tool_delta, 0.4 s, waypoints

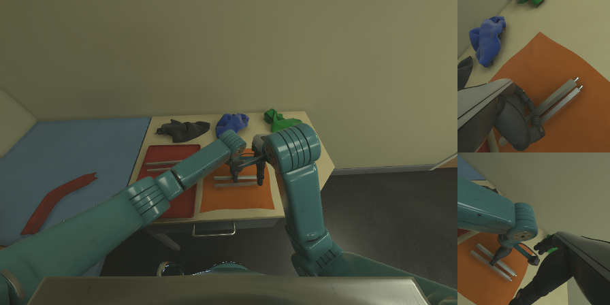R 85 404 279, 0 100 0, 0 0 100, 96, tips 15 -12 123, 21 106 124, 4 106 125. L 26 602 337, 3 88 -47, 5 -47 -88, 3, tips 17 -33 106, 18 -58 108, 6 -44 63. Base. Head 0 52. Camera 1428, 0 78 62, 100 0 0

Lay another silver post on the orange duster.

R500500500 L500494508500501497497t500495498i501506497m500500500 B500500500 E500500
